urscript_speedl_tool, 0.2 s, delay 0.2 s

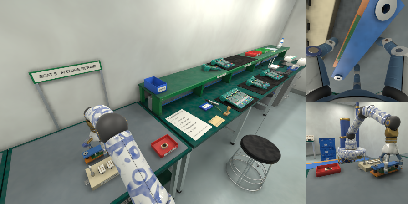R -307 683 557, 0 100 0, -59 0 81, 100, tips 0 -58 147, 50 29 147, -50 29 147. Base. Camera 723, 0 54 84, 100 0 0

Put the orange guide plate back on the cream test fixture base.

speedl(in_tool([0.000, -0.001, 0.007, 0.00, 0.00, 0.00]), a=5)
rq_move(75)
set_thumb([0.000, 0.000, 0.000])
set_index([0.000, 0.000, 0.000])
set_middle([0.000, 0.000, 0.000])
set_base([0.000, 0.000, 0.00])
